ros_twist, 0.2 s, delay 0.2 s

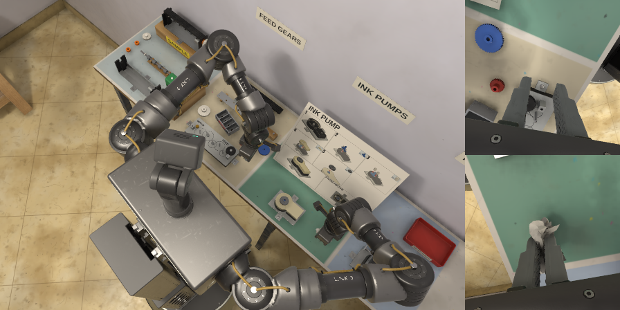R 431 -289 61, 0 1 -100, 99 14 0, 8. L 410 98 123, 0 0 -100, -96 -29 0, 27. Base. Camera -27 -244 1385, 28 28 -92, 76 -65 3

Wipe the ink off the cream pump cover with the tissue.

right_twist: {linear: {x: 0.000, y: -0.001, z: -0.042}, angular: {x: 0.00, y: 0.00, z: 0.00}}
right_gripper: {position: 0.004}
left_twist: {linear: {x: 0.000, y: 0.000, z: 0.000}, angular: {x: 0.00, y: 0.00, z: 0.00}}
left_gripper: {position: 0.027}
cmd_vel: {linear: {x: 0.000, y: 0.000}, angular: {z: 0.00}}
